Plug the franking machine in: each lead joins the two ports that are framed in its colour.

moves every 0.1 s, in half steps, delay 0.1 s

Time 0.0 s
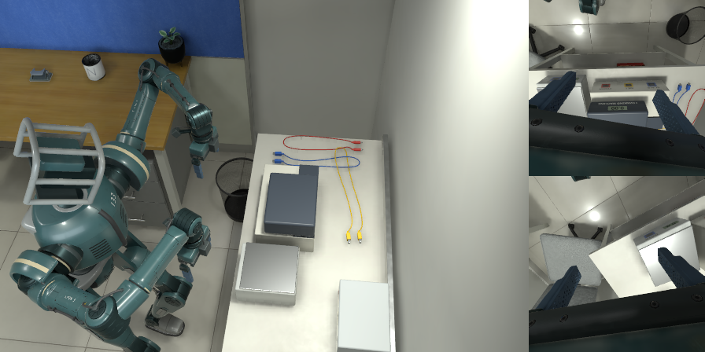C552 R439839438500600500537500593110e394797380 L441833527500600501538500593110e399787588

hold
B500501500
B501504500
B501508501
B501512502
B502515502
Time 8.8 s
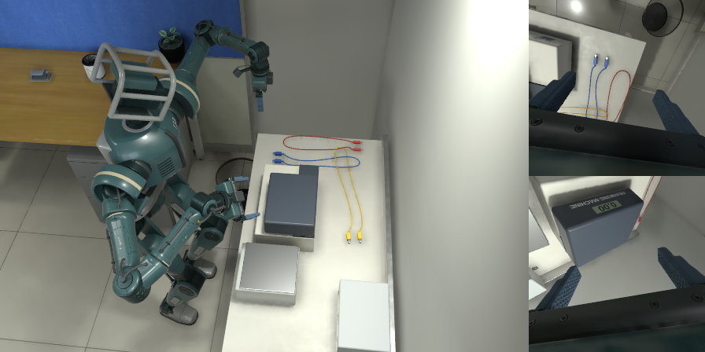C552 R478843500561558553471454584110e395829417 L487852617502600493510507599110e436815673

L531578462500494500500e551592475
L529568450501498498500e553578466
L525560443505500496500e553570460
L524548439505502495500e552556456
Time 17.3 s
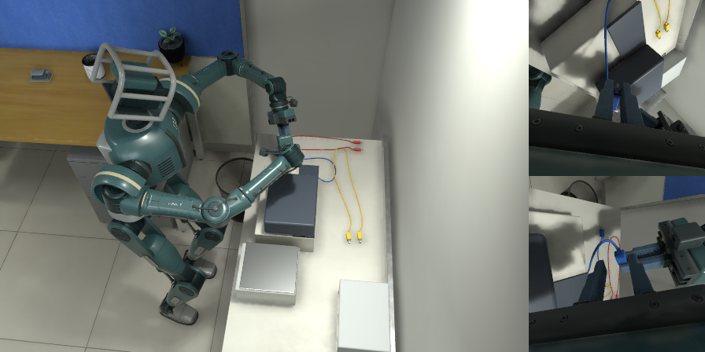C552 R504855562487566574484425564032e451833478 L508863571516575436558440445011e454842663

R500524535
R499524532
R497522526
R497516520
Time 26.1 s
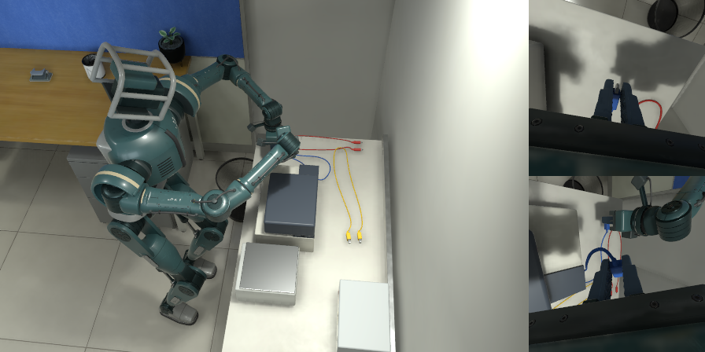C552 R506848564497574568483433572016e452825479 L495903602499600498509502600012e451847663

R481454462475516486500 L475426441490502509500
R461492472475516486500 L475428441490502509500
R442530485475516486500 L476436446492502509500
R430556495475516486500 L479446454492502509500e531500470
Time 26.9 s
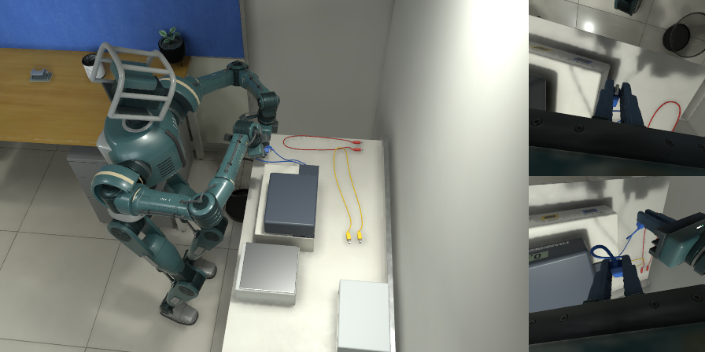C552 R486853555526590535492466594016e447810465 L486877582489599487510514599011e463847653

R449590490478514490500e509500523
R458596485478514488500e511504532
R470600482480514487500e514518535
R477600479480514489500e516528543
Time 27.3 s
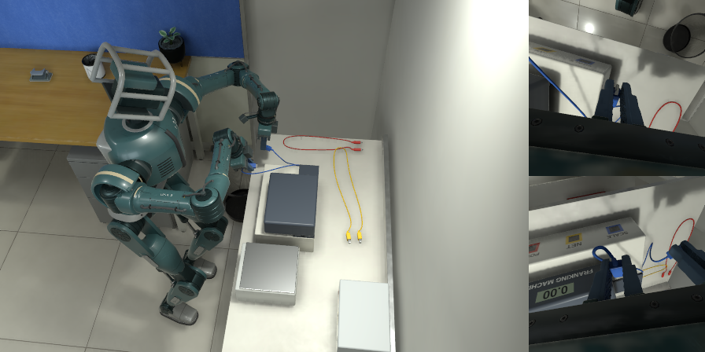C552 R475873552537591516500483598016e448810470 L486877581488599487510514599011e464847653

R481592478480512489500
R484582480483512490500
R487562485488508493500
R493540490491506496500
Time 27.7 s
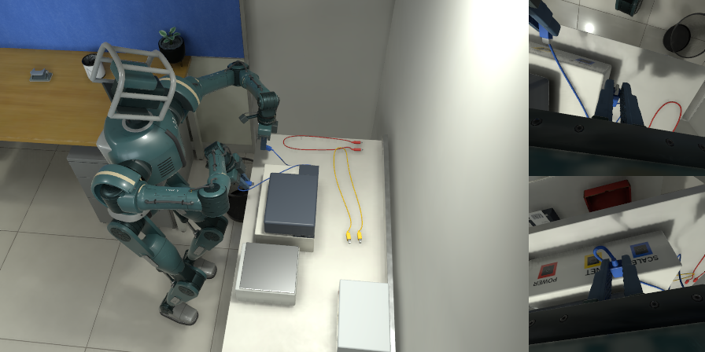C552 R470894548546589499509496600016e451817479 L486877581488599487510514599011e464847653

R496518495
hold
R498500501500500500500
hold
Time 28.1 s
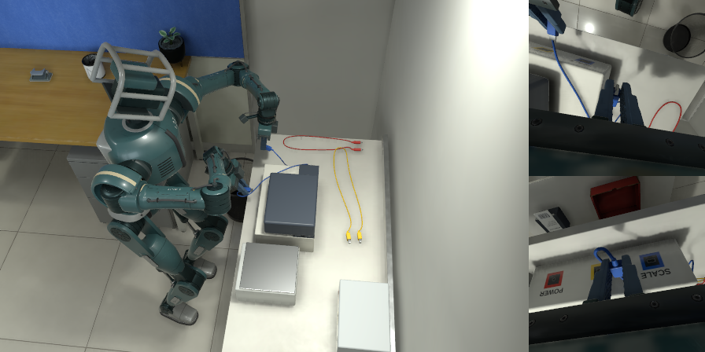C552 R469899546547588494512500599016e452820482 L486877581488599487510514599011e464847653

R500500500
R501502504
R509514523
R517528545e505518548
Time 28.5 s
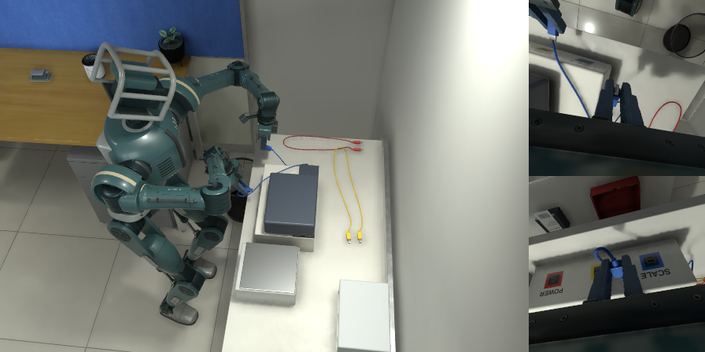C552 R469899547547588494512500599016e452820482 L486877581488599487510514599011e464847653

R522534556e505534553 Le500500500
R522532554502500499500e500558537
R519522536
R518512518
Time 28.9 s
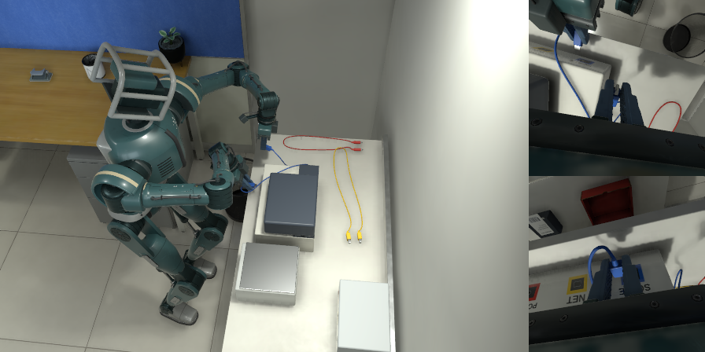C552 R474906558547588494512500599016e453829492 L486877581488599487510514599011e464847653

R516506506
R513502501
R514500498
R516500498
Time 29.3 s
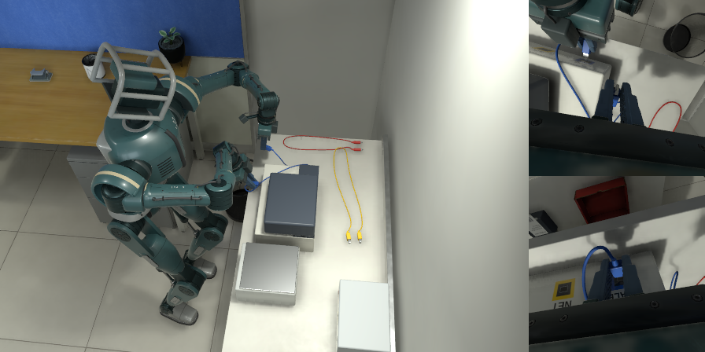C552 R477908560547588495512500599016e453831494 L486877581488599487510514599011e464847653

R518500497
R520500498
R522498498499500498500
R528498496
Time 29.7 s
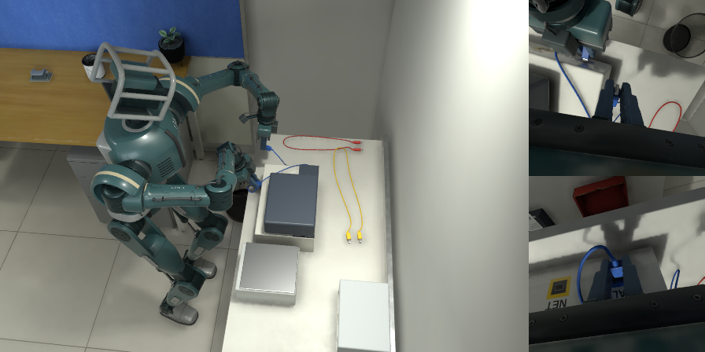C552 R480908560547588495512500599016e453831493 L486877581488599487510514599011e463847653

R528498496
hold
hold
hold
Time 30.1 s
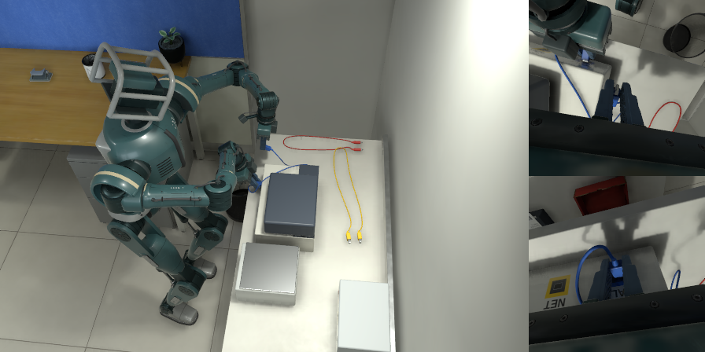C552 R480908560546589495512500599016e452831493 L485877581489599487510514599011e463847653

R526500497
R528500496
hold
hold
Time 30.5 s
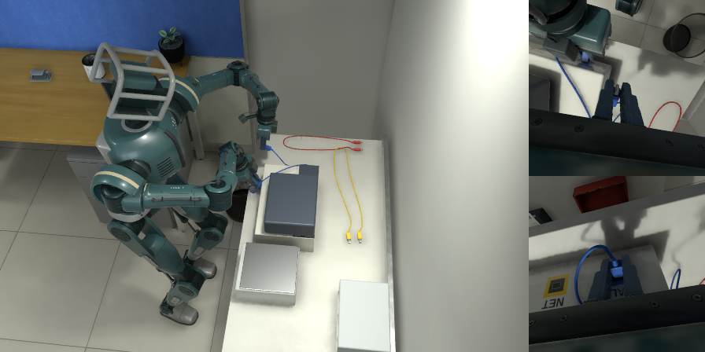C552 R481908559546589495512500599016e453831493 L485877581489599487510514599011e464847653

hold
R514498498
R508498500
R502498499
R496498501
hold
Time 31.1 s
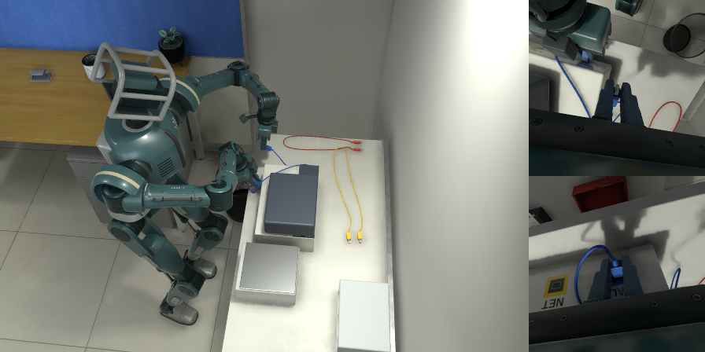C552 R481908559547588495512500599016e453832493 L486877581488599487510514599011e464847653

hold
hold
R498498501500500500514
R498494501 L500498500
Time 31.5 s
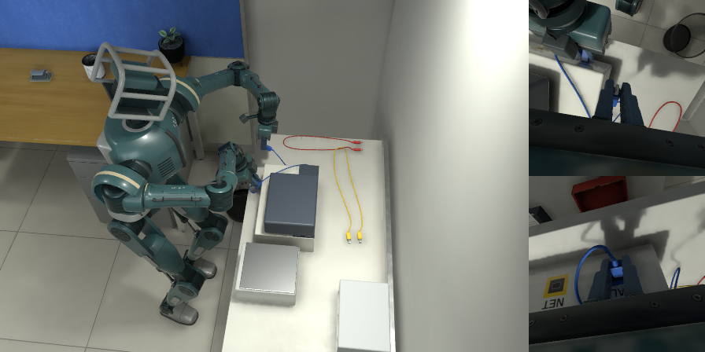C552 R481908559548588495512500599016e453832493 L486877581488598487510514599011e464847653

R490476501 L498488494498504494500e504488501
R479456500e502468493 L499474488499510488500e510476499
R468434490501496504500e502454479 L497460482501518481500e515480496
R464422477500492506500e498448457 L496450478499522475500e518474491
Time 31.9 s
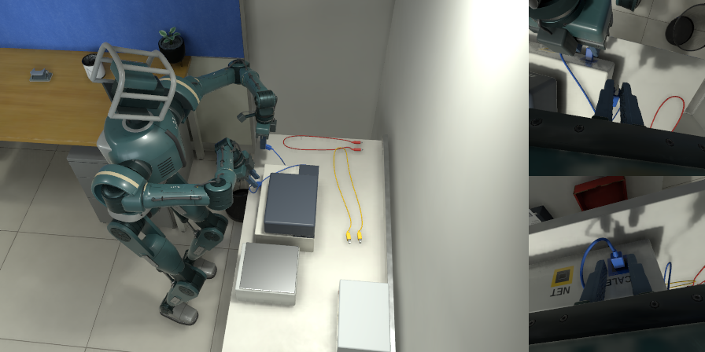C552 R478901559548588495511500599030e453828492 L486873580494599487516514598011e465845653

R468426453501484512500e492452429 L497446476499524473500e520462490
R475434434502478516503 L497444476499524473500e520462488
R484438421503474518500 L496446472499522473500e520464484
R490442415501474518500 L497452468500522471500e523464479
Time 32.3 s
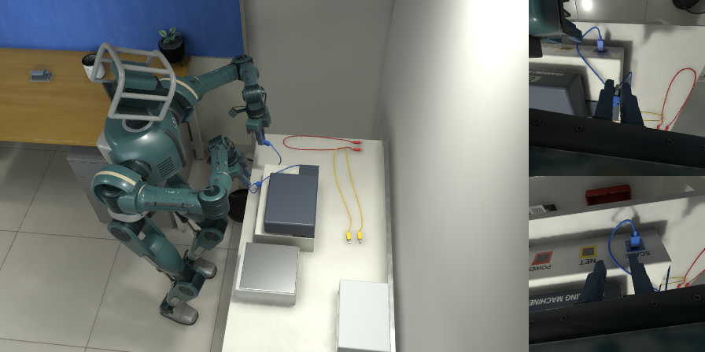C552 R472885548540592502498499600033e451817477 L485861574512598486535509593011e469838651

R492444415501474518500 L498458463500524471500e524470476
R492444415501474518500 L496464457499524473500e524470474
R492448413501476518500 L497472453499524473500e526480466
R493450410501476518500 L499476446499522473500e529486456
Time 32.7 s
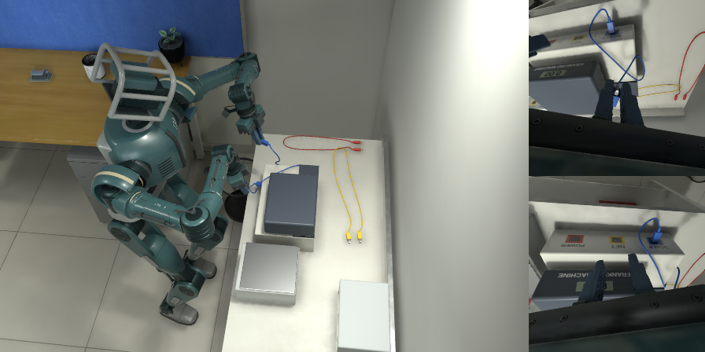C552 R470872529526596510478496598033e441811454 L484853566530594482552499585011e474830645

R493450410501474518500 L500482442499522473500e528484452
R493452410501474518500 L499486440499524473500e523474458
R493456410501476518500 L497486438498524471500e524476454
R492460415501476516500 L497486438498524471500
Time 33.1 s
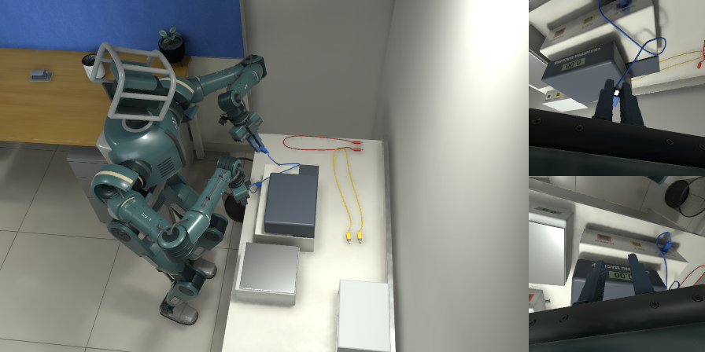C552 R469861509511598515461491592033e428809437 L484849553545586475565487575011e480826636

R494472429501480512500 L497486438499524473500
R496488449501486510500 L497484438499522473500
R497510474500492506500 L497486438498522471500
R499522490499496502500 L497486438498524471500
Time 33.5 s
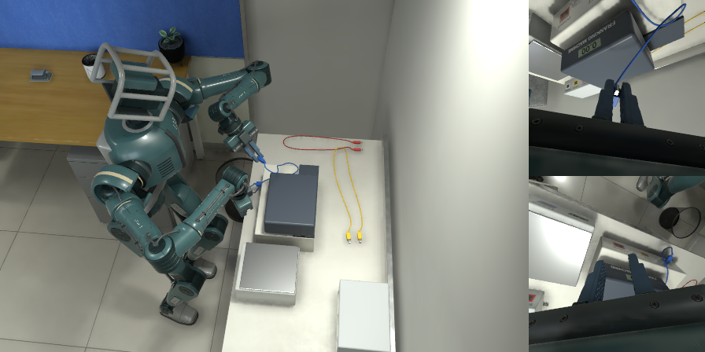C552 R468856496500599517451486586033e420810430 L484845539557575466573473563011e485824624

R499518498 L497484438499524473500
L496484437499524473500
L493490440500524471500
L492496444500524471500
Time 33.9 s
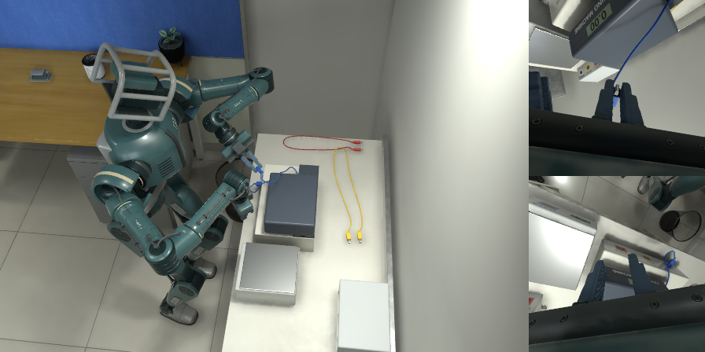C552 R467859495499599516450486585033e419812429 L483842526564562455576457549011e488823614

L492506450499524473500
L491516455499524473500
L489528462498524471500
L486536466498524471500
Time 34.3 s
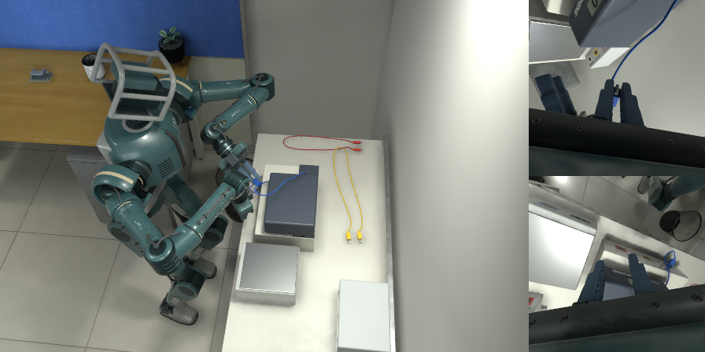C552 R467859495499599516450486585033e419812429 L482845515567548443573441536011e488824607

L483542469499522473500
L484546471499522473500
L484548471499524473500
L482548474498524471500
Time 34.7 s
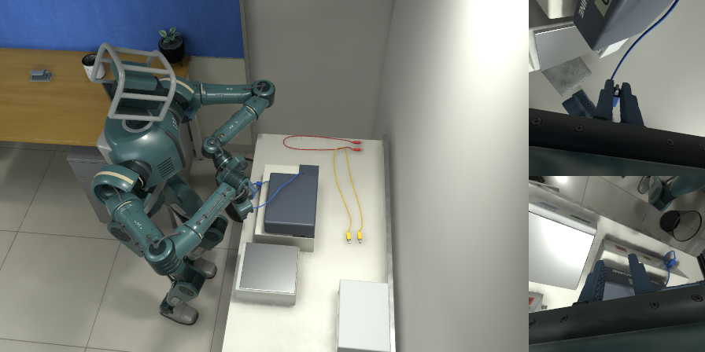C552 R467859495499599516450486585033e420812429 L478854508564533431564427524011e488831605

L482548474498524471500
L482548474501524473500
L482544474501522475500
L483540478500520477500
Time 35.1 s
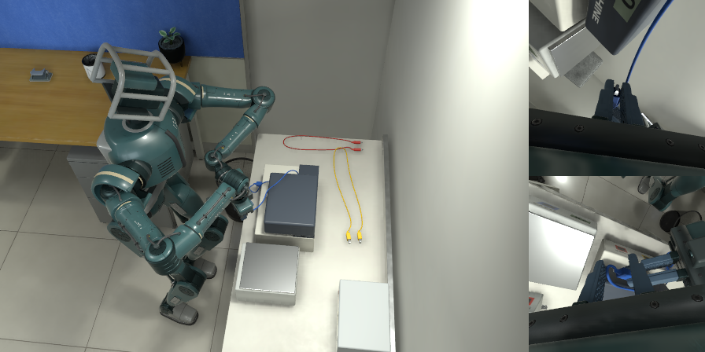C552 R467859495499599516450486585033e419812429 L475865502556521420551415514011e487839605

L489530484499514484500e496514495
R501500502 L493518491501510489500e498502494
L496508495
hold
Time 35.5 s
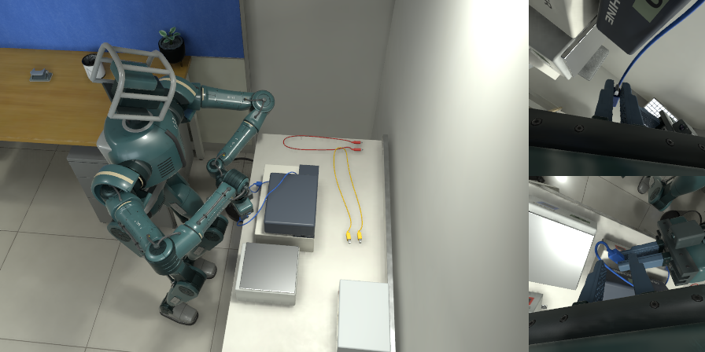C552 R467859495499599516450486585033e420812429 L472871499550515415542410509011e487842604

L500500500
hold
R500500500500498500500
R499504498504494501500
R501508498507488502500
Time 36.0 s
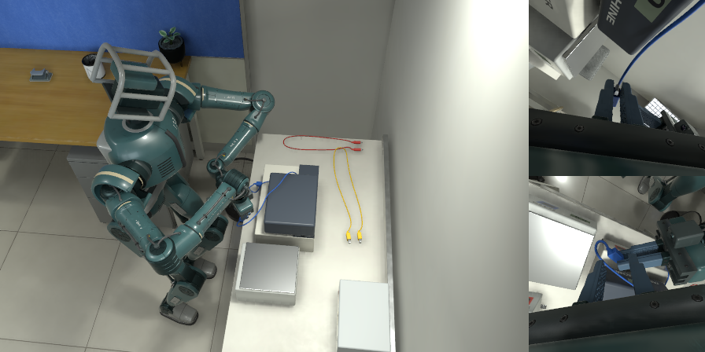C552 R467859495499599516449486585033e420812429 L472871499550515415542410509011e487842604

R504510499509482502500
R502512499509480502500
R501512498509480502500
R501512498511480501500
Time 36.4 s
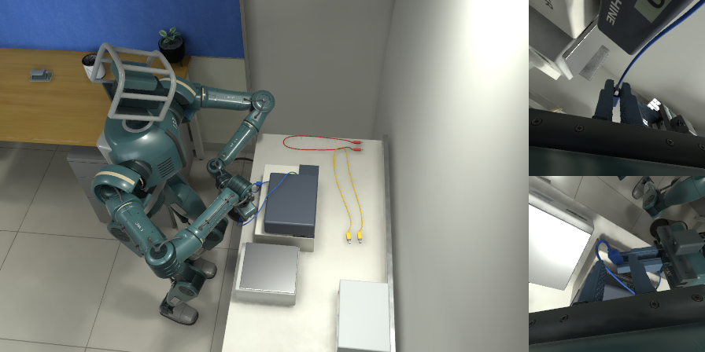C552 R468861495495597522438480576033e419815429 L472871499550515415542410509011e487842604

R501512498511482501500
R502514499509482502500
R501520504507484502500
R500526506504490501500
